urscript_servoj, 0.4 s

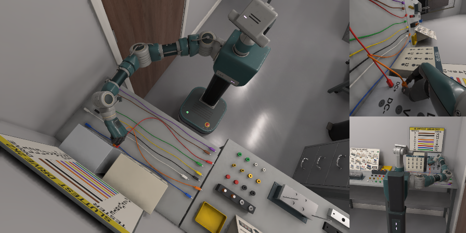R joints 78 50 -60 65 109 -63 -100, 715 -267 123, 68 3 -73, -4 100 1, 0, tips 17 36 124, 17 57 126, 7 45 63, -10 43 56, -22 42 51. Torso joints 598. Base. Camera 704 -2 1003, -28 -11 -95, -55 84 6
servoj([1.3607, 0.8742, -1.0509, 1.1418, 1.9080, -1.0991, -1.7501])
rq_move(255)
set_thumb([0.017, 0.036, 0.124])
set_index([0.017, 0.057, 0.126])
set_middle([0.007, 0.045, 0.063])
set_ring([-0.010, 0.043, 0.056])
set_little([-0.022, 0.042, 0.051])
set_torso([0.598])
set_base([0.000, 0.000, 0.0000])

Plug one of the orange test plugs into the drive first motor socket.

servoj([1.3594, 0.8944, -1.0581, 1.1756, 1.9118, -1.0857, -1.7367])
set_thumb([0.019, 0.060, 0.115])
set_index([0.020, 0.032, 0.115])
set_middle([0.007, 0.045, 0.062])
set_ring([-0.010, 0.042, 0.056])
set_base([0.000, 0.000, 0.0003])
